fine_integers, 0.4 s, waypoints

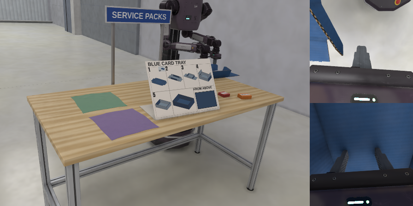R 348 -8 15, 0 0 -100, 100 -10 0, 60. L 222 286 32, 0 7 -100, -100 9 1, 0. Base. Camera 1780 -1538 533, -75 55 -37, 57 82 7
34846,-771,1472,-23261,-21086,-56,5992,22239,28650,3240,-20781,22858,837,0,0,0,0

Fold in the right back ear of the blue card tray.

34692,-896,181,-23265,-21104,22,6032,22644,24266,3194,-20797,22889,839,0,5,1,3
